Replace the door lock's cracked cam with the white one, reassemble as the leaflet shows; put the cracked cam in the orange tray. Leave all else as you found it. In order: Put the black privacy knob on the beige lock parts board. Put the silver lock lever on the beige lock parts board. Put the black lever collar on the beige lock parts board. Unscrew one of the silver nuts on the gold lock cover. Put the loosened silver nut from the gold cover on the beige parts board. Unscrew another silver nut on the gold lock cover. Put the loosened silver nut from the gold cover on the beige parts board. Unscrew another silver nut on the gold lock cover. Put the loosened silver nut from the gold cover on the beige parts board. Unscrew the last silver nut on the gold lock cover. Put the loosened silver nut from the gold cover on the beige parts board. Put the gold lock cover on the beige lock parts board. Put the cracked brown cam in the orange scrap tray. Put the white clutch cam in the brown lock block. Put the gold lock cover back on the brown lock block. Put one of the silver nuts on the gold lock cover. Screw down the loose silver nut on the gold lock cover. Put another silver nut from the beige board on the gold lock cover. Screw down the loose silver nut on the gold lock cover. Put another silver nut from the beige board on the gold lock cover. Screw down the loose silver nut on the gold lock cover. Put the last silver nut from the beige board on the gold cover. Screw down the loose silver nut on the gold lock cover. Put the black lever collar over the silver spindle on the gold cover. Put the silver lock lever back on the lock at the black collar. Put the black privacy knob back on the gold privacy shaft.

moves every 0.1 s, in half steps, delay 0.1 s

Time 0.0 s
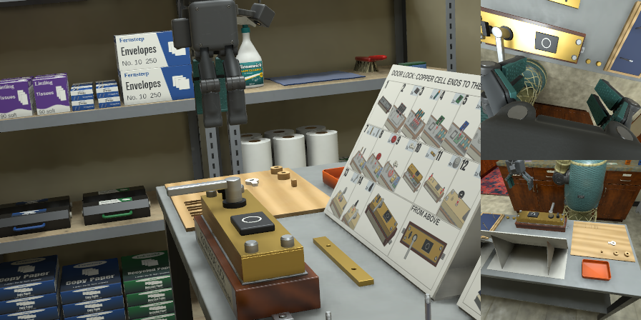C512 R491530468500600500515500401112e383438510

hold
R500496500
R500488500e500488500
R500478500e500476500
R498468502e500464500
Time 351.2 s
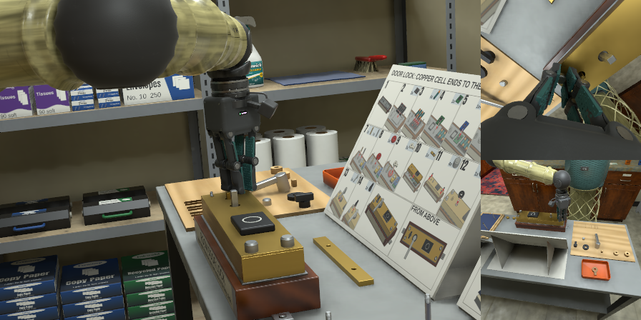C512 R493567533501600500420501440014e471499415

R500498500500502500500
hold
R500498500500504500500
R500498500500520500500e500504500
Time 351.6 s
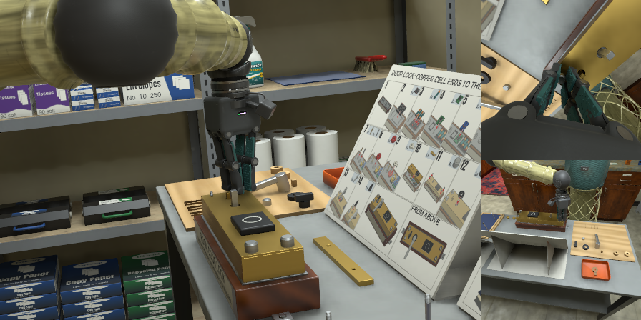C512 R493567533501600500418501442013e471499415

R500498500500536500500
R500498500500546500500
R500498500500544500500e500502500
R500498500500528500500
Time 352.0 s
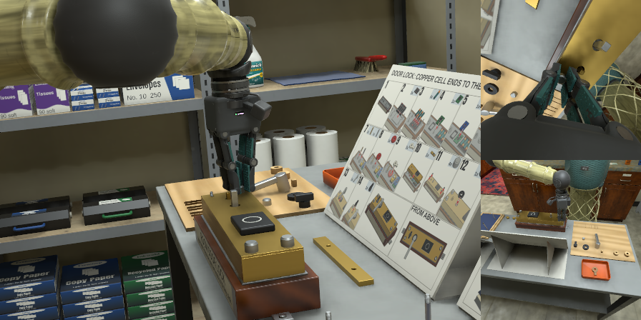C512 R493567533501600500406501465013e471500415

R500498500500512500500
hold
hold
hold
hold
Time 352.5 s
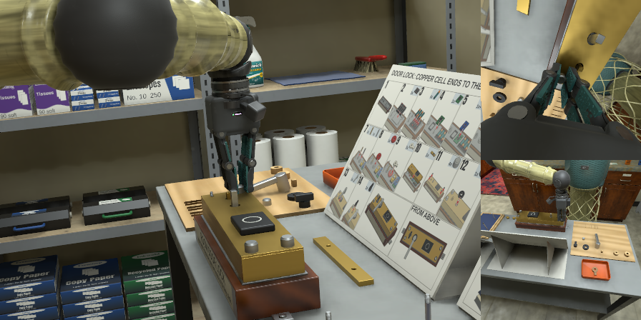C512 R493567533501600500404501472013e471500415

R500498500500502500514
R500498500500502500506
hold
hold
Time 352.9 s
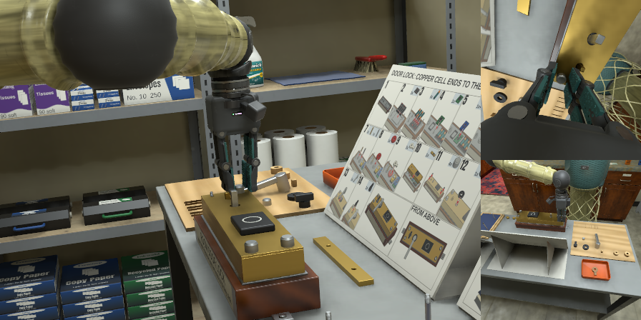C512 R493567533501600500404501473020e471500415

hold
hold
R498494502
R500480502
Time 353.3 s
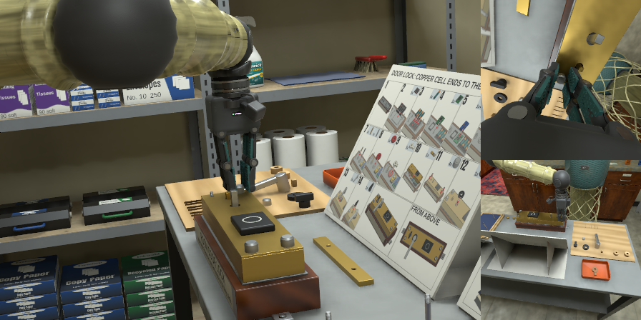C512 R493566533500600500404501473020e471499415

R501460504500494500500
R502438510500482500500e503472508
R506434521500460500509e510472521
R510450537500434500500e516478536
